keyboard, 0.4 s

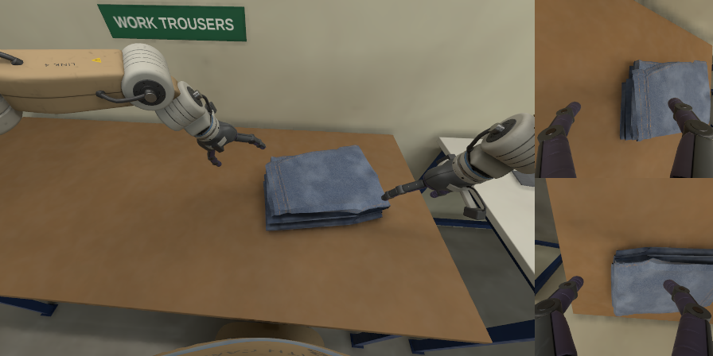R 350 425 315, -7 95 31, -99 -4 -10, 111, tips 0 -64 146, 0 63 147. L -80 412 447, 33 86 39, 91 -39 9, 122, tips 0 70 146, 0 -69 147. Base. Head 3 49. Camera 1413, 0 75 66, 100 0 0

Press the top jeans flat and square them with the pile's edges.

R> a1 r2 s34 k1 l2 z7 thumb 0 -3 0 index 0 2 0 L> a11 r14 s27 k2 e1 j1 z4 thumb 0 4 0 index 0 -4 0
